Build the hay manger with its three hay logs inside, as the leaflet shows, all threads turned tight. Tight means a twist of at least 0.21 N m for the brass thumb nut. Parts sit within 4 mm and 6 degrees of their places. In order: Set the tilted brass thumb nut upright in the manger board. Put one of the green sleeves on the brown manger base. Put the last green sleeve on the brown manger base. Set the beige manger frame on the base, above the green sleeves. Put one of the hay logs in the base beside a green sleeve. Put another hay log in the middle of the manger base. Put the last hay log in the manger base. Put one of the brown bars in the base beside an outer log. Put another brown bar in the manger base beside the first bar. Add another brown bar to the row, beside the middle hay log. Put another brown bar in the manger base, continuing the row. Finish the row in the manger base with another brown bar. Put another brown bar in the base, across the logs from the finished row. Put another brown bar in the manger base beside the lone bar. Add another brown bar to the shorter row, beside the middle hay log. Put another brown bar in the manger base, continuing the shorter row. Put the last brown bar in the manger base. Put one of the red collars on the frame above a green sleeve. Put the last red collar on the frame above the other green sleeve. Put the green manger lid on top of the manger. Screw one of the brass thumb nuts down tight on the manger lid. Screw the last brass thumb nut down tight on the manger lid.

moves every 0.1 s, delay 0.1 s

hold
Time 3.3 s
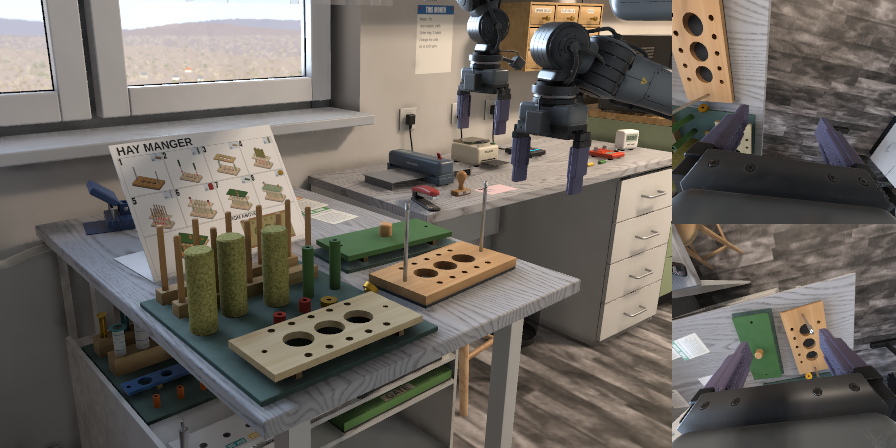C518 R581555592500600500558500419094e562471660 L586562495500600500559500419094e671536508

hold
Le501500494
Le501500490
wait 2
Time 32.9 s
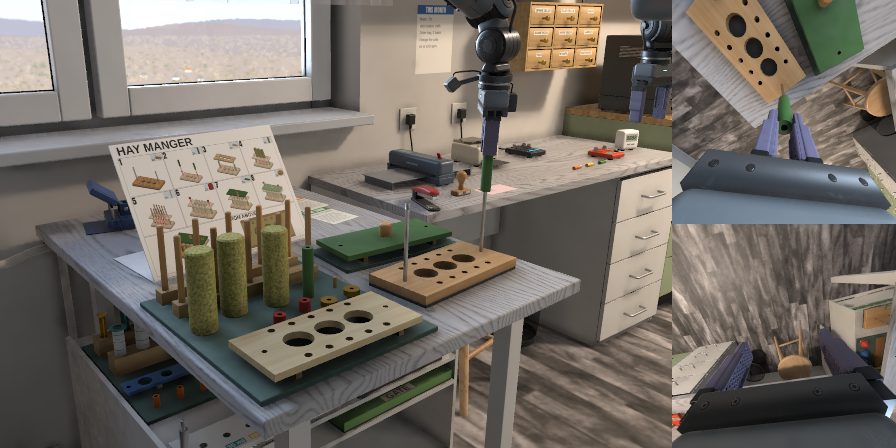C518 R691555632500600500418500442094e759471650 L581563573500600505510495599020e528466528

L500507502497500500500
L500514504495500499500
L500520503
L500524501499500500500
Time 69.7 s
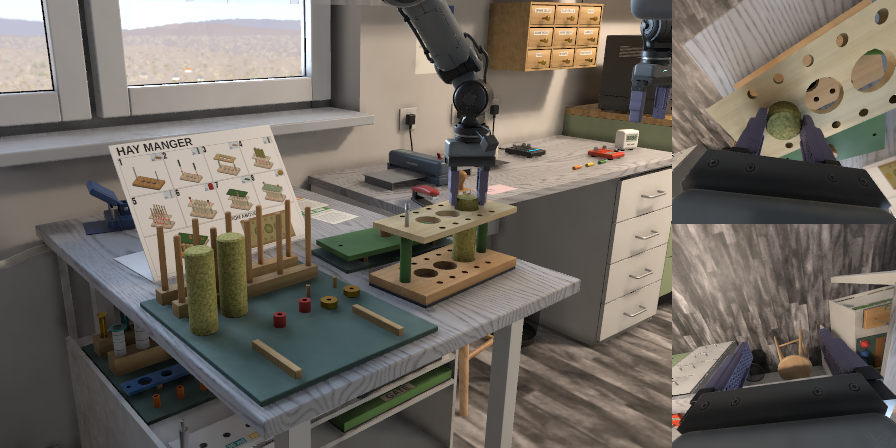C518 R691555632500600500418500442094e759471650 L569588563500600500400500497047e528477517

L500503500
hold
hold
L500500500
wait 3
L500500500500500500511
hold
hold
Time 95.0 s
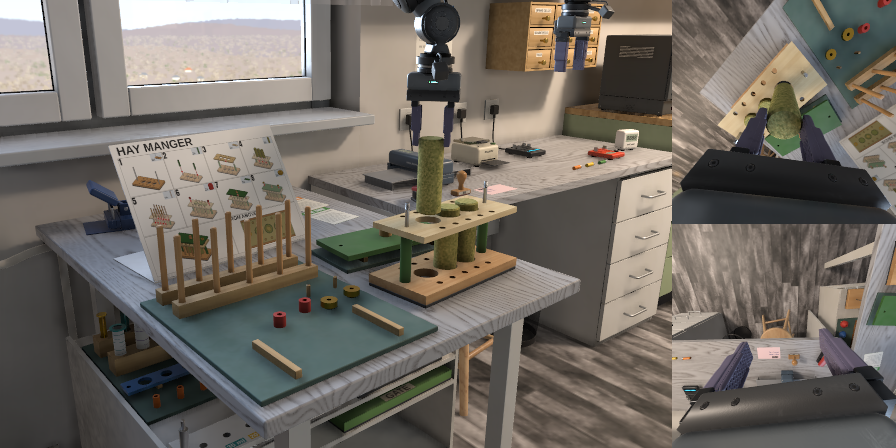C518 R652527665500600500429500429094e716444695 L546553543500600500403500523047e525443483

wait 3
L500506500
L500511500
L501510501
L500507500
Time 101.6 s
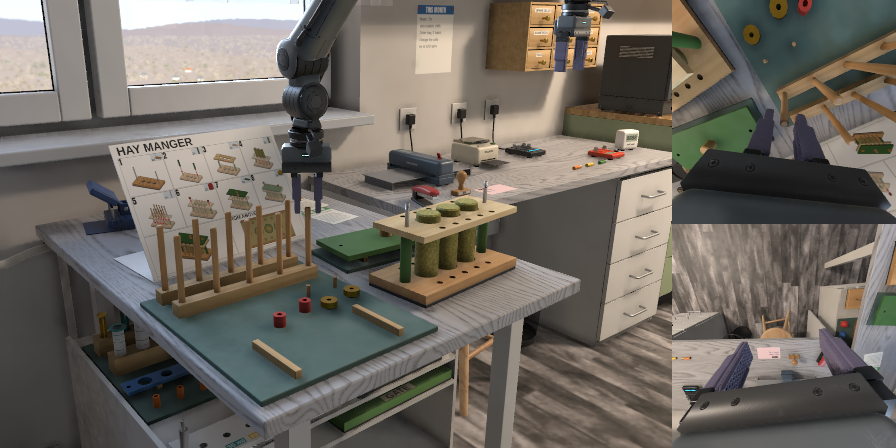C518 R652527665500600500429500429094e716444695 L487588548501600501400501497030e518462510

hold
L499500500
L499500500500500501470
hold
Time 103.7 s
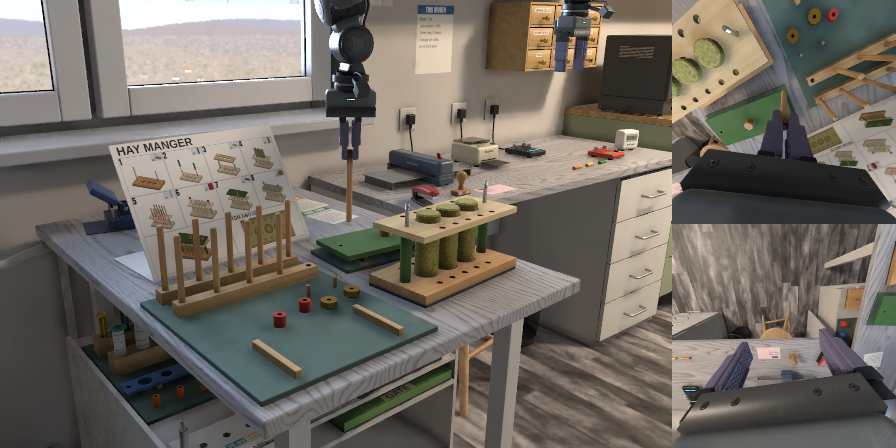C518 R652527665500600500429500429094e716444695 L511561557499600501400499497011e518448497

L549484519
L550485519
L550486519e492506524
L550487519e491508530
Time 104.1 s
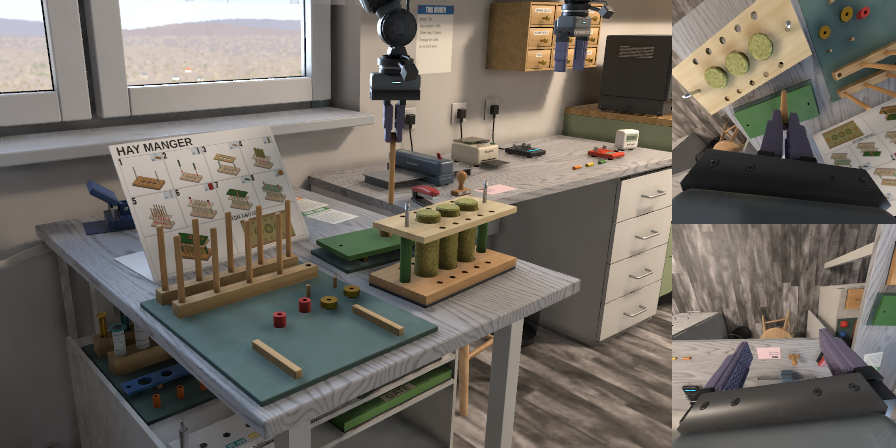C518 R652527665500600500429500429094e716444695 L533554564499600501400499497011e517450501

L548488519e493514535
L546490518e494515539
L540492516e493507543
L530498512e494501539
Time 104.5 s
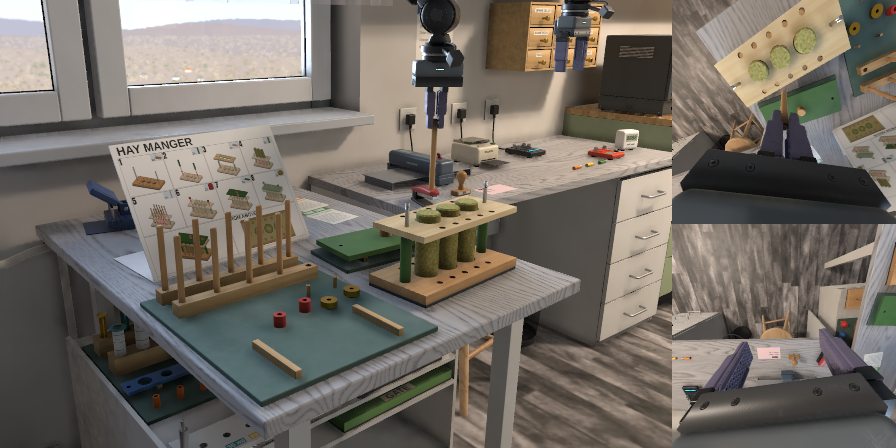C518 R652527665500600500429500429094e716444695 L554549572499600501400500497011e514455516

L520505507e497500530
L511510503e500503516
L504512501
L501508500
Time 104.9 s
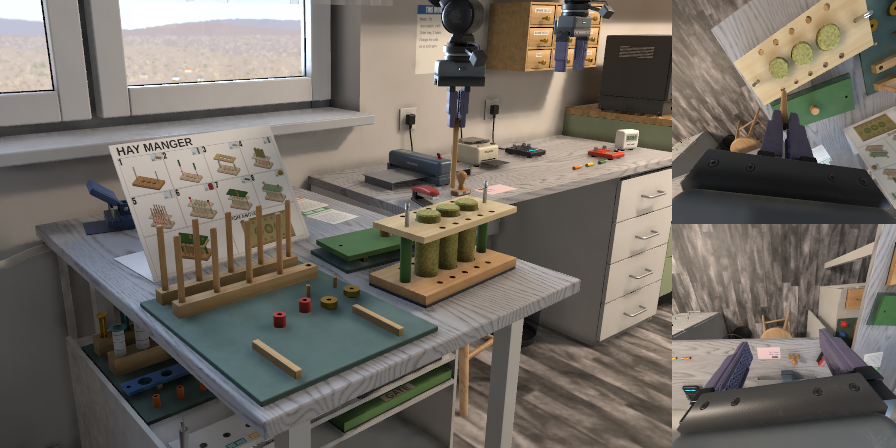C518 R652527666500600500429500429094e716444695 L564550576499600501400499497011e513456529

hold
L499500500
hold
hold
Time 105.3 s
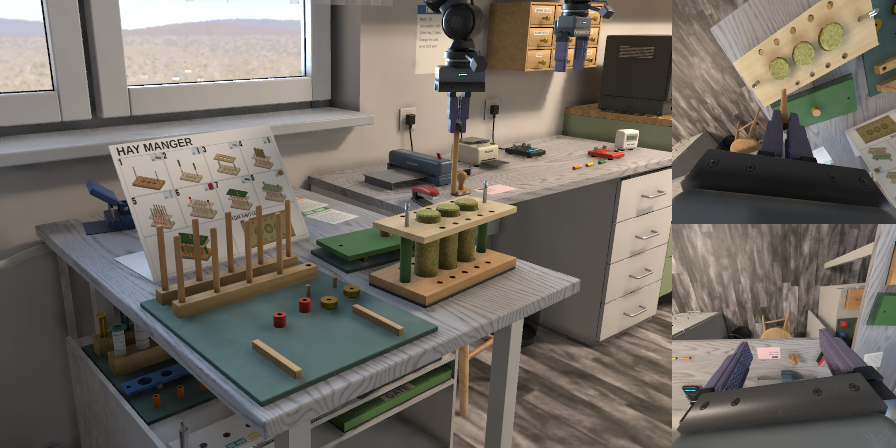C518 R652527665500600500429500429094e716444695 L564552576500600501400500497011e513457529

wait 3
L500506501
L501512501
L501512501
L500509500
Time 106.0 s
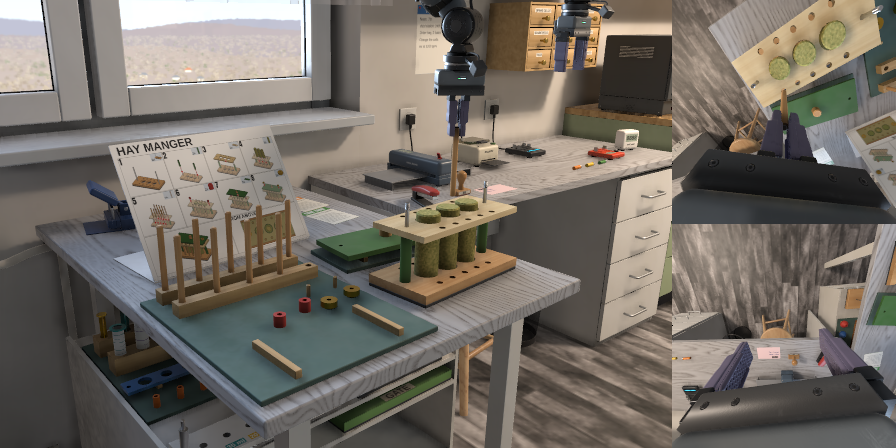C518 R652527665500600500429500429094e716444695 L564555576500600500400500497011e514459529

L500508500
L500508500
L500512500
L500518500
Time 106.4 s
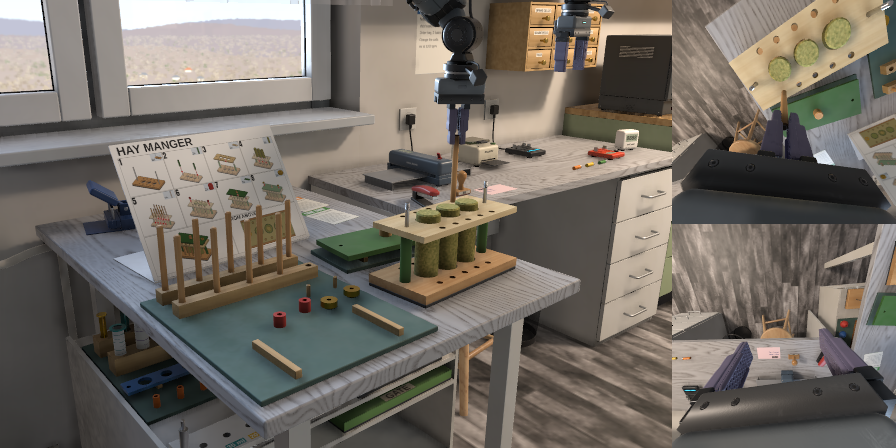C518 R652527665500600500429500429094e716444695 L564559576500600500400500497011e515461529

L500526500
L500534500
L500537500e507515503
L500535500e506513505
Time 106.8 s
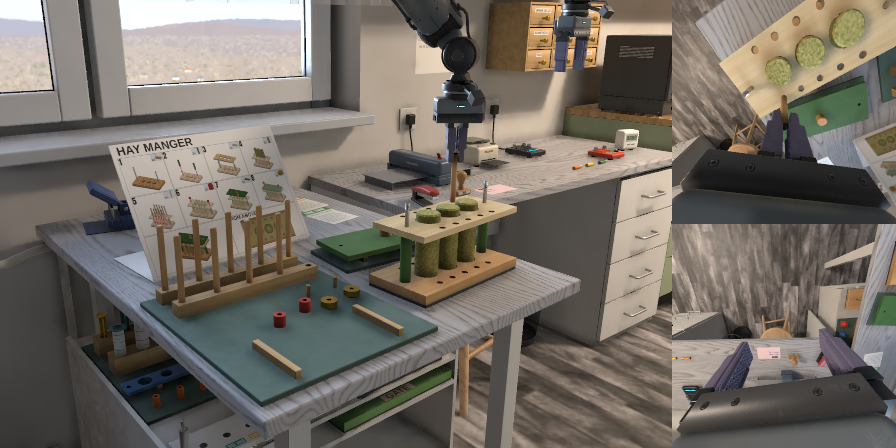C518 R652527665500600500429500429094e716444695 L564570576500600500400500497011e517466529

L500528501
L500522500
L500515500
L500511500
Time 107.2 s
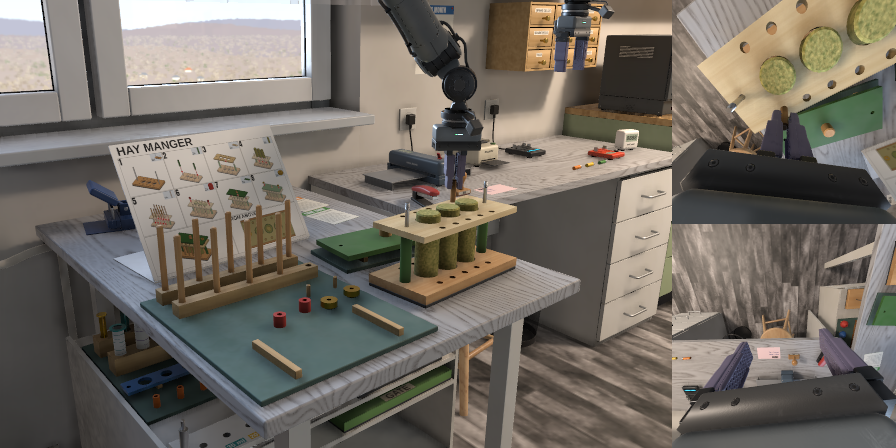C518 R652527665500600500429500429094e716444695 L564583576500600500400500497011e520472531

L500510500
L500511500
L500509500
L500506500
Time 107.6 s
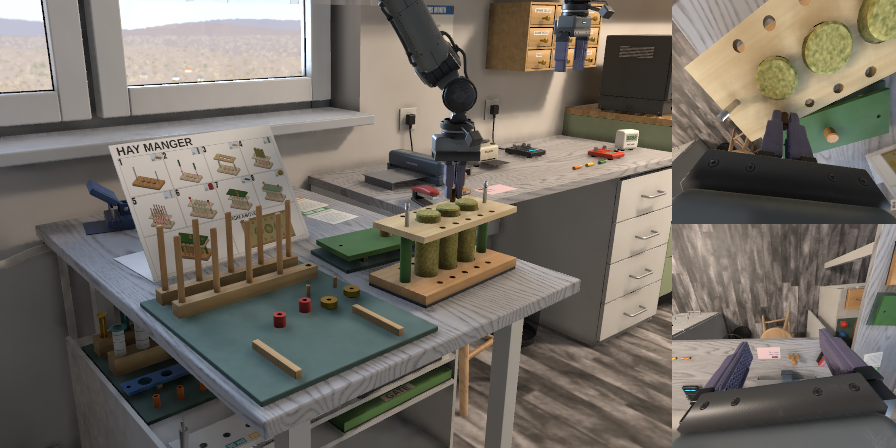C518 R652527665500600500429500429094e716444695 L564589576500600501400500497011e521474531

L500503500
hold
hold
L500500500
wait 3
L500500500500500500510
hold
hold
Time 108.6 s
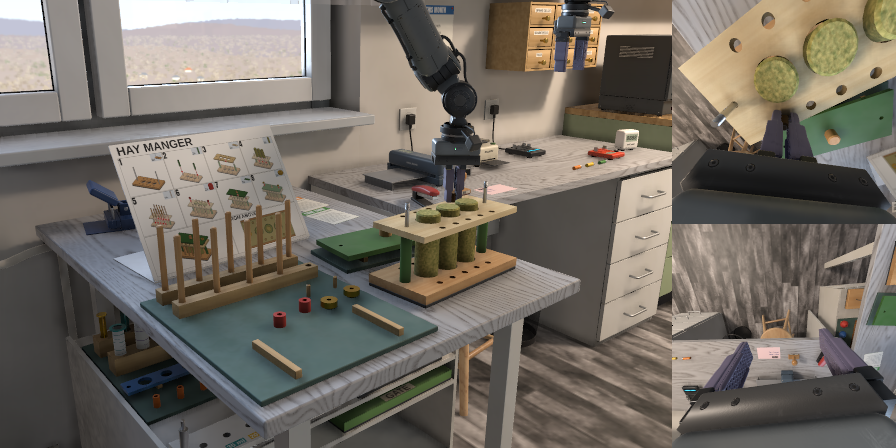C518 R652527665500600500429500429094e716444695 L564590576500600501400500497011e522475531

hold
hold
hold
hold
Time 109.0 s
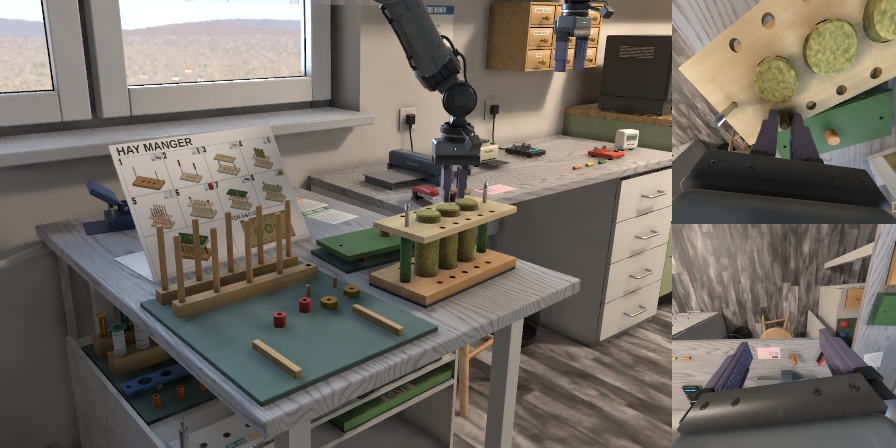C518 R652527665500600500429500429094e716444695 L564590576500600501400500497021e522475531

hold
hold
L500499500
L500491500
L499482499
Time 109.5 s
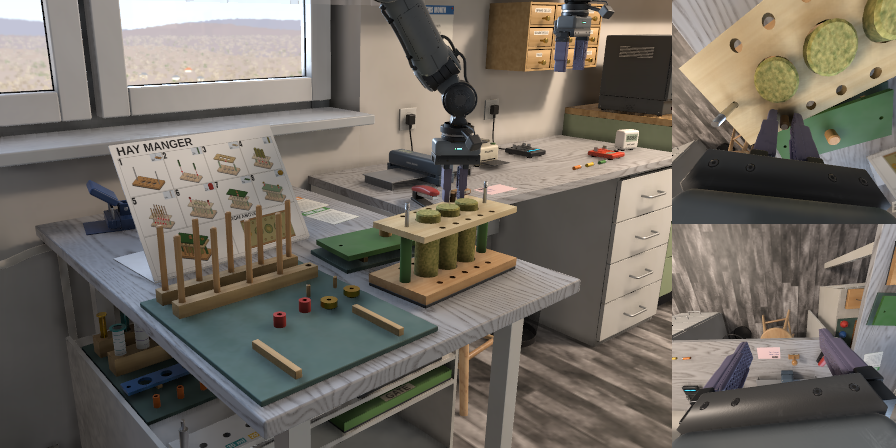C518 R652527665500600500429500429094e716444695 L564589576500600501400500497021e521475531

L493478498
L486479497500499499509
L477486496500497499500
L469493494499495500500
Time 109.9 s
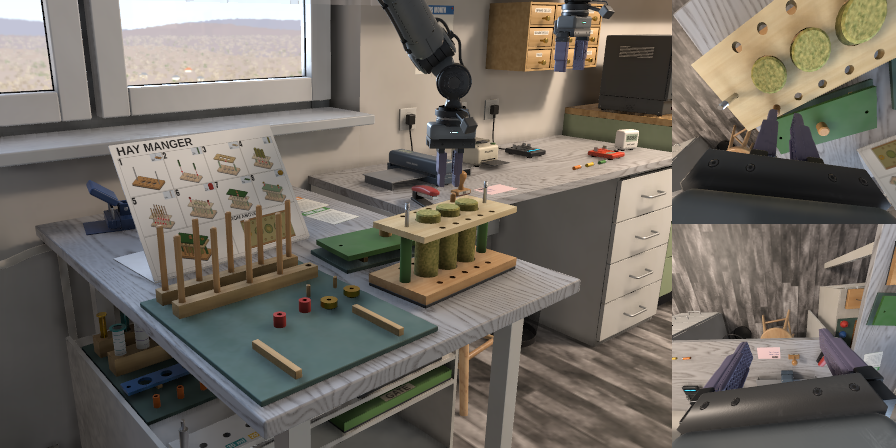C518 R652527665500600500429500429094e716444695 L560580576500600501400500496021e519470527

L460496493499494500500e494483485
L452497492500494500500e494481483
L449497491500494500500
L451497490500493500500
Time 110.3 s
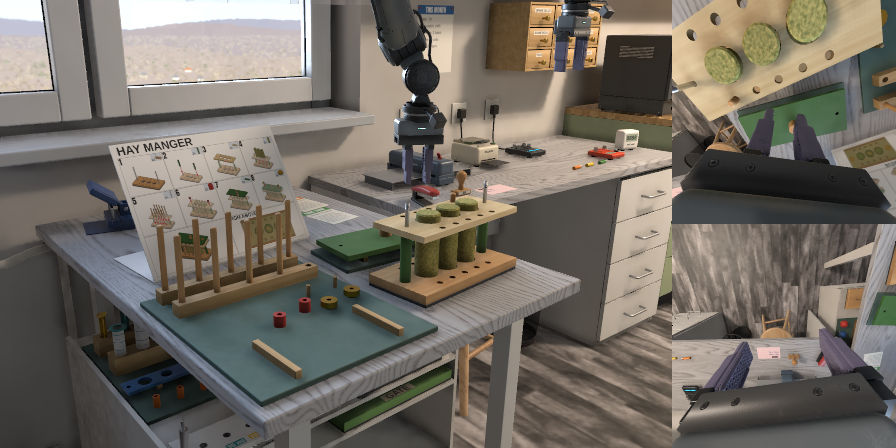C518 R652527665500600500429500429094e716444695 L541579572500600500401500487030e516463520

L450497491500493500500
L450498491500494500500
L450497492500494500500
L450497491500494501500
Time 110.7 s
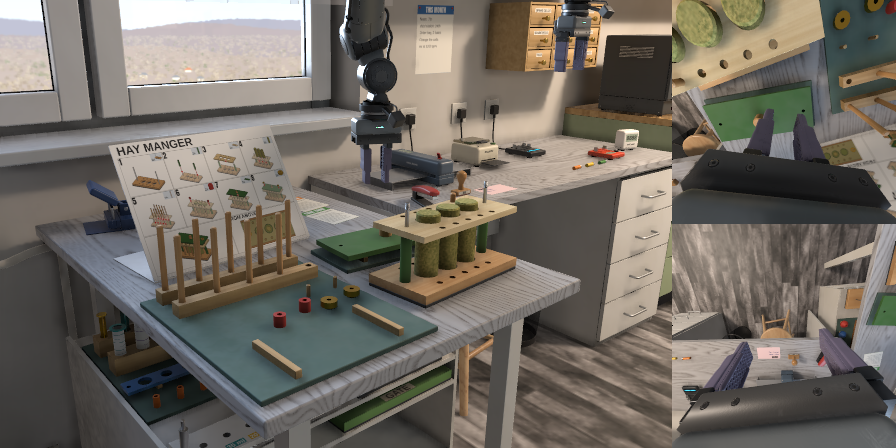C518 R652527665500600500429500429094e716444694 L519577569501600500403501477030e515458514

L450497491500493501500e497491501
L450497490500493500500e497494504
L450496492500494500500e498498506
L452497491500494500500e498500509
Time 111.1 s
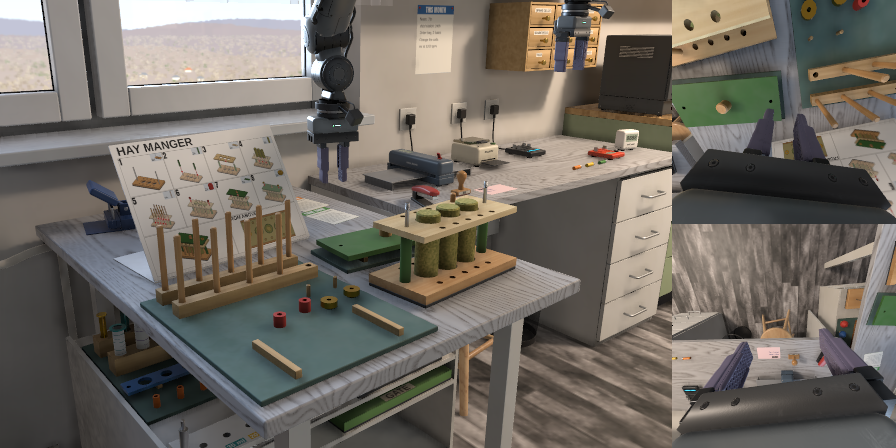C518 R652527666500600500429500429094e716444695 L497576565500600500405500468030e514455514

L459498493500494500500
L466499494500494501500
L475503495
L482508496
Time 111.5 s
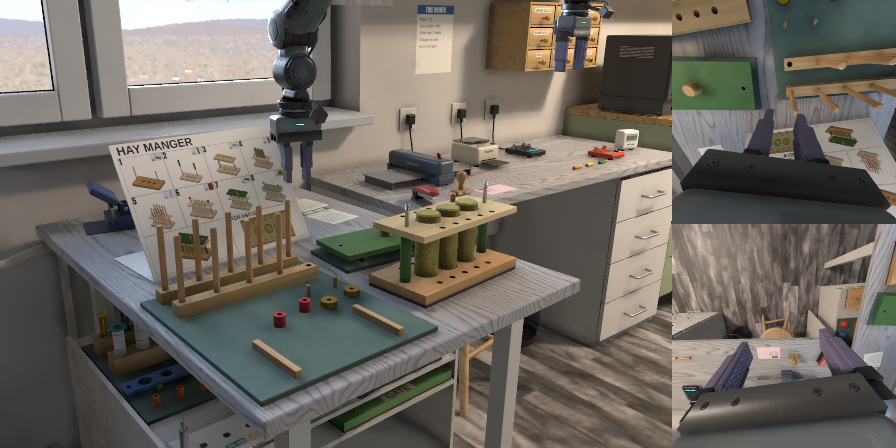C518 R652527666500600500429500429094e716444695 L481575563500600500408501460030e514455518

L490511498
L497511500
L499507499
L500502500
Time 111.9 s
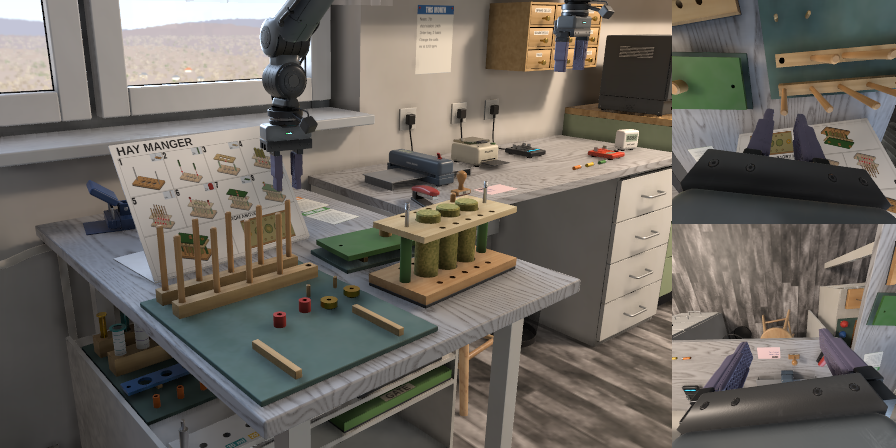C518 R652527665500600500429500429094e716444695 L476580562500600500409500459030e514459523

hold
hold
hold
L499507500
L499514500
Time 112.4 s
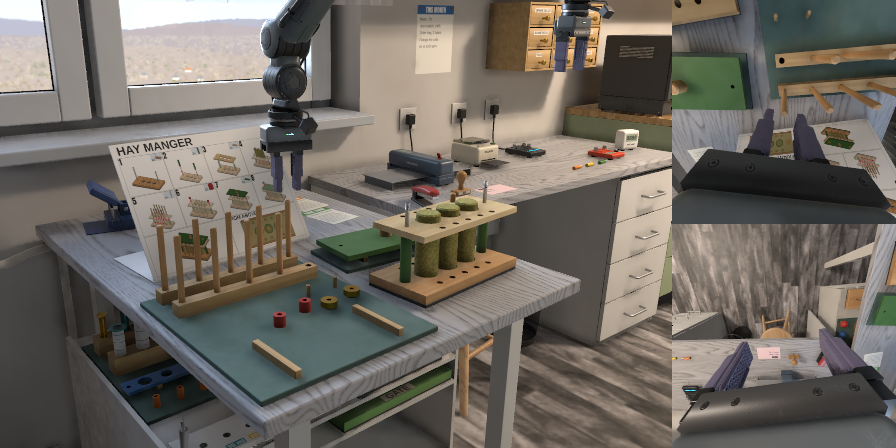C518 R652527665500600500429500429094e716444695 L476580562500600500409500459030e514459523

L500518501
L500518500
L500514500
L500510500
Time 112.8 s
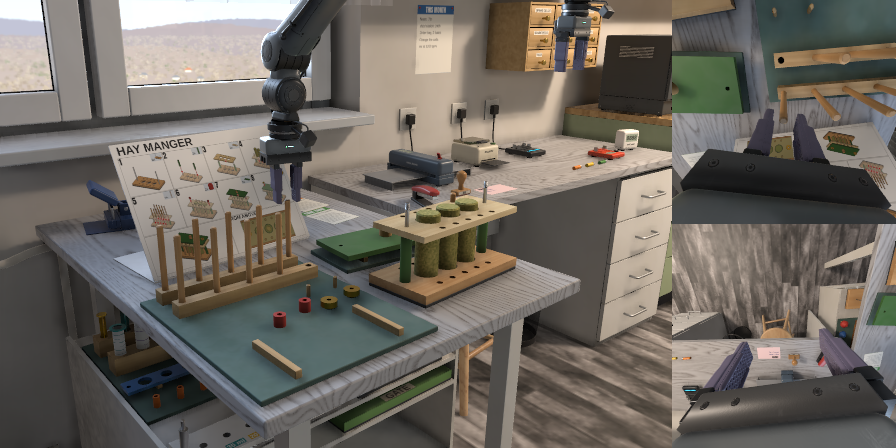C518 R652527665500600500429500429094e716444695 L475587562500600500409500459030e516464527

L500505500
hold
hold
L499500500500499500470
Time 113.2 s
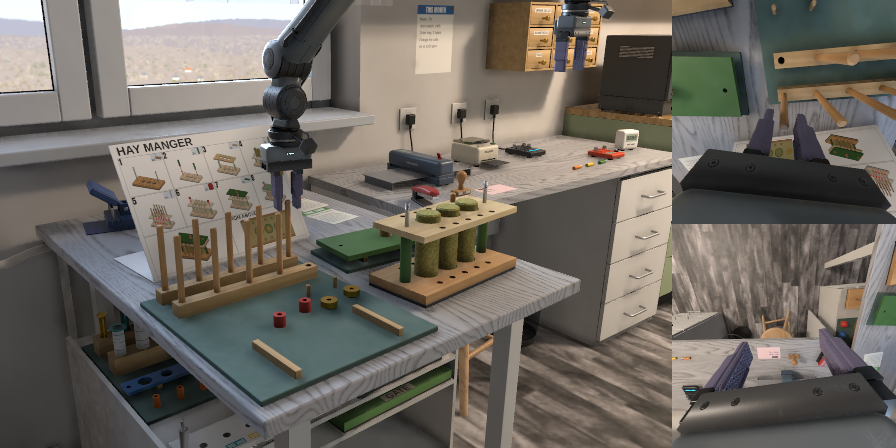C518 R652527666500600500429500429094e716444695 L476590562500600500409500460030e517466529

hold
hold
hold
hold
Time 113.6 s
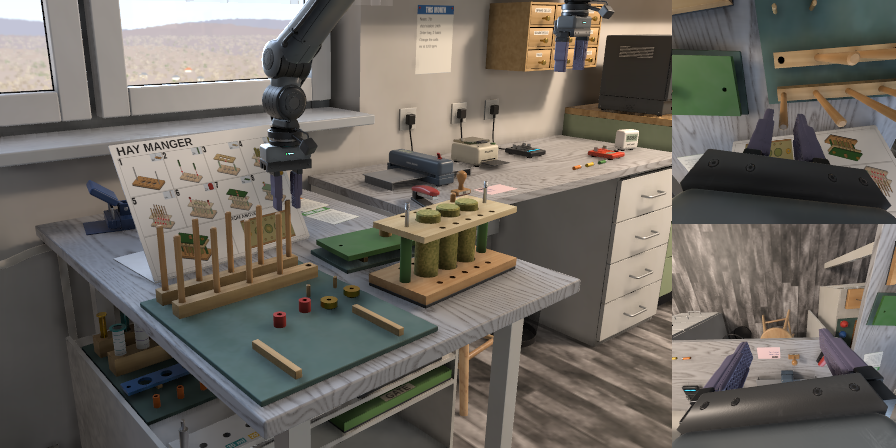C518 R652527665500600500429500429094e716444695 L475590562500600500409500459030e517466529

hold
hold
hold
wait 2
L500488500
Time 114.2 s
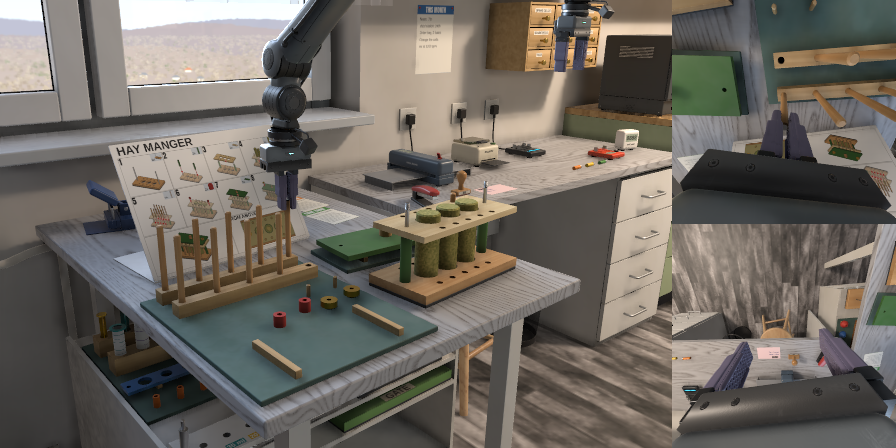C518 R652527665500600500429500429094e716444695 L475590562500600500409500459011e517466529

L501475500
L503463500e491472478
L509457501
L520461502
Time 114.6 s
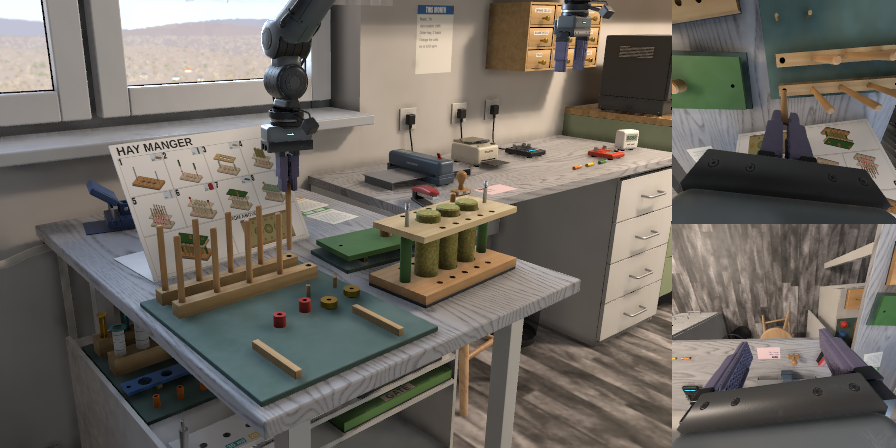C518 R652527665500600500429500429094e716444695 L477577562499600500409499459011e514459523

L532469503
L543478505
L550483506
L553486506
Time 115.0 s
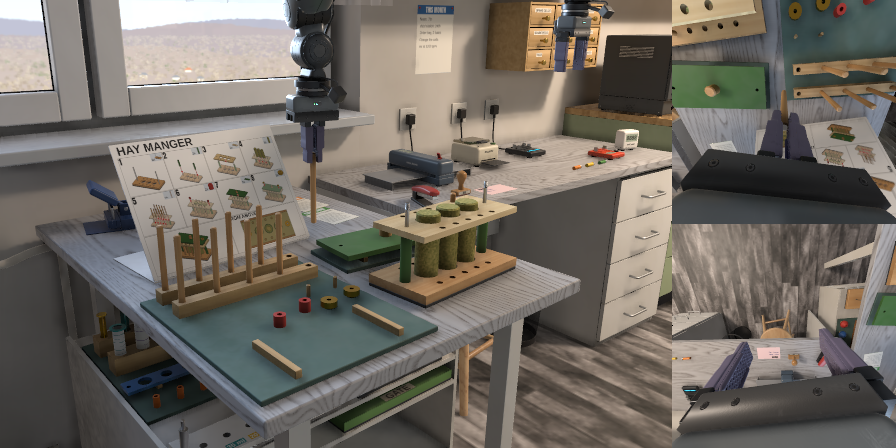C518 R652527665500600500429500429094e716444694 L492564563499600500409499459011e514450510

L554486506e502493489
L554486506
L553486506
L553486506
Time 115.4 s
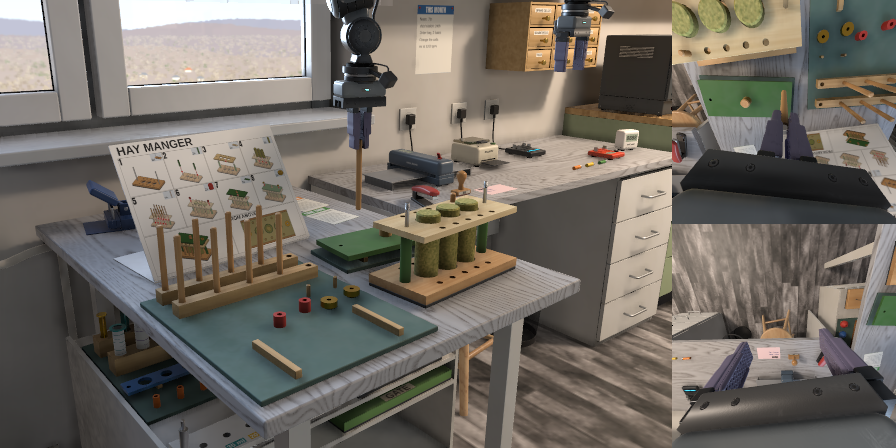C518 R652527665500600500429500429094e716444695 L516558566499600501409500459011e515447504

L553486506
L553486506
L552487506
L546488505e496506520
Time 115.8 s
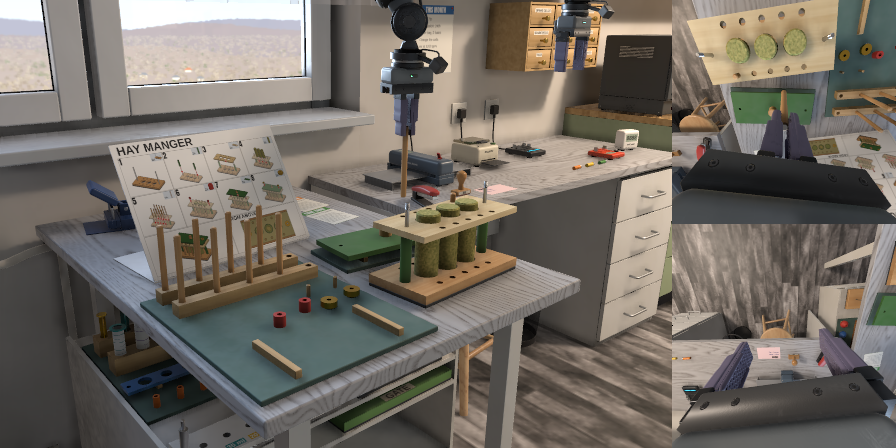C518 R652527665500600500429500429094e716444695 L539552568499600501409500459011e515448505

L539490504e495504522
L530496503e497507519
L521504502
L511510501
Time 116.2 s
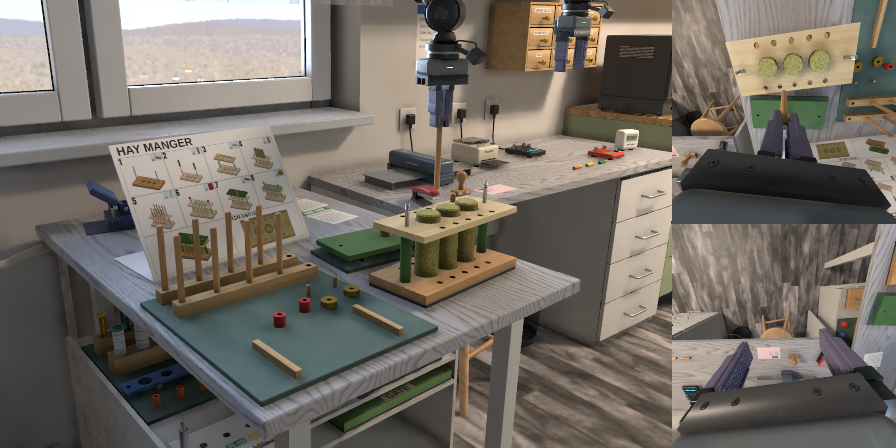C518 R652527666500600500429500429094e716444695 L554548569500600501409500459011e513451514

L504511500
L501507500
hold
hold
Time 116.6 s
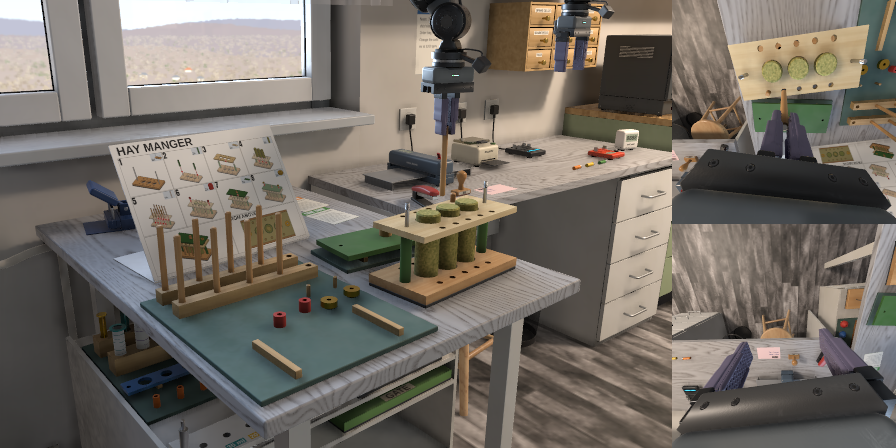C518 R652527665500600500429500429094e716444695 L557552569500600500409500459011e514454516

L499500500
hold
L500500500
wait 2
L500506501
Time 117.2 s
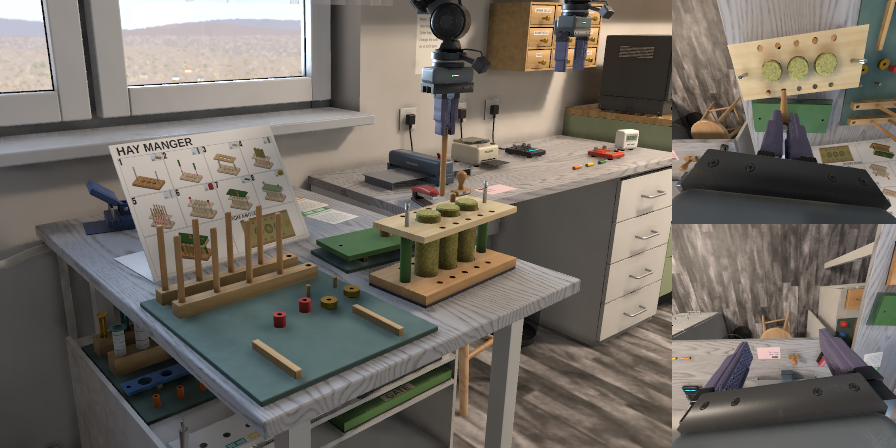C518 R652527665500600500429500429094e716444695 L557552569500600500409500459011e514454516

L500512502
L500512501
L499509501
L499508500
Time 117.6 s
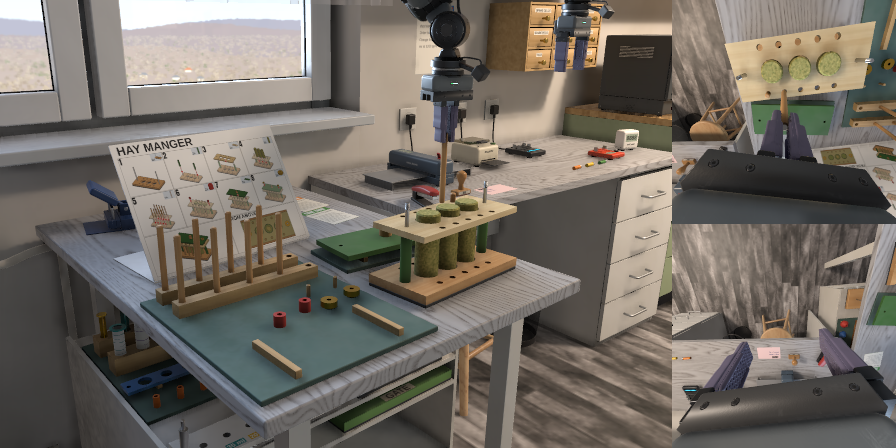C518 R652527666500600500429500429094e716444695 L557557570500600500409500459011e514456517

L500508500
L500512500
L500518500
L501527500
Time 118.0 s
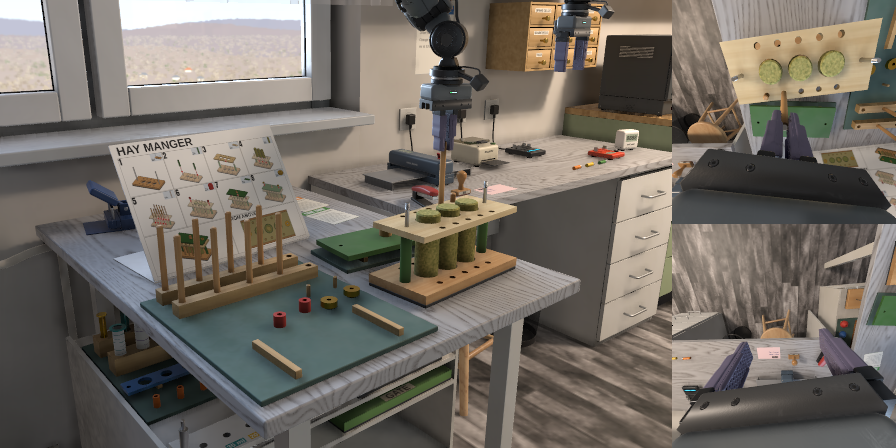C518 R652527665500600500429500429094e716444695 L557562570500600500409500459011e515458517

L500534500e505514508
L500537500
L500535501
L500529500
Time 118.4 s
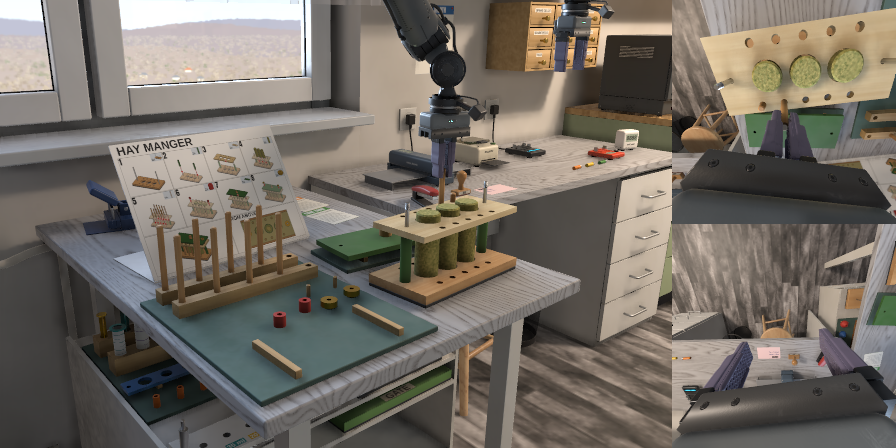C518 R652527666500600500429500429094e716444695 L557577570500600500409500459011e517465520

L500521500
L500514500
L500510500
L500510500
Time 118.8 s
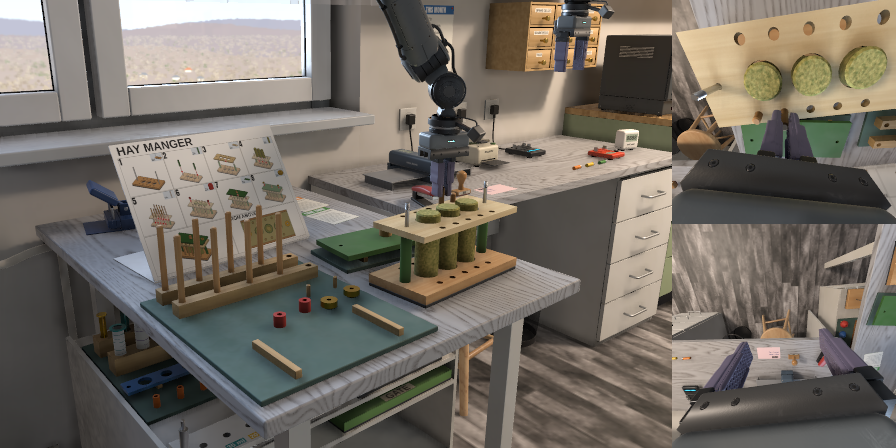C518 R652527665500600500429500429094e716444695 L557585570500600500409500459011e519470521

L500511500
L500510500
L500507500
hold
